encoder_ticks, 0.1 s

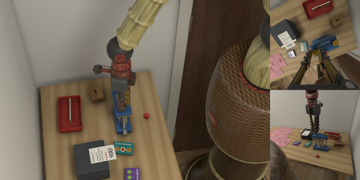R joints 16 15 42 98 0 26 -166, 500 -132 176, -1 0 -100, -50 -87 0, 23. Torso joints 394. Camera 749 713 1359, -21 -59 -78, -95 32 0
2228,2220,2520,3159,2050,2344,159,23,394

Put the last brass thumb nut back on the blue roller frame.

2227,2217,2522,3163,2050,2342,160,0,394
